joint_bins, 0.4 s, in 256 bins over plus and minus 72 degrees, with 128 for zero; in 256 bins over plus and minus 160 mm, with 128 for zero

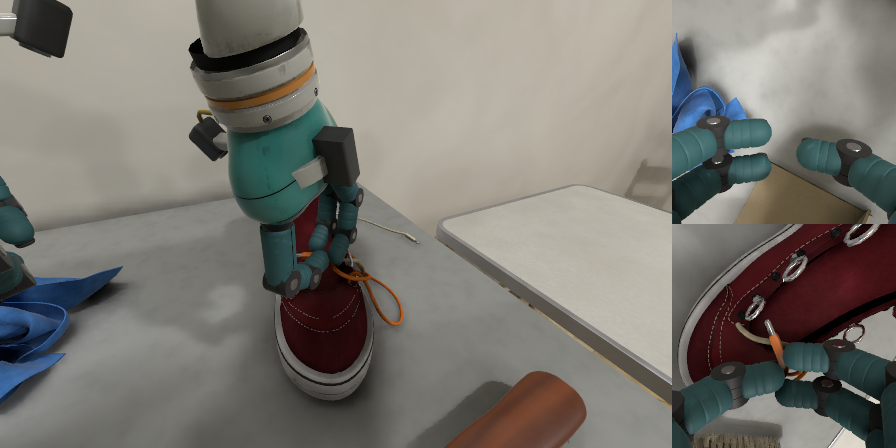R joints 86 32 -78 109 67 -101 133, 411 -55 898, 24 -24 -94, 73 -59 34, 0, tips 0 -9 130, 12 8 132, -12 2 130. L joints 108 62 -99 129 85 -68 127, 373 143 953, 17 2 -99, -78 -60 -15, 14, tips 0 16 129, 12 -15 130, -12 -15 131. Torso joints 482. Base. Head -12 30. Camera 197 -19 1061, 85 -18 -50, -21 -98 0

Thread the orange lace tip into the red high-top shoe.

127 128 128 128 127 128 128 0 128 128 128 128 128 128 128 128 128 128 128 128 128 128 128 128 28 128 128 128 128 128 128 128 128 128 128 128 128 128 128 128
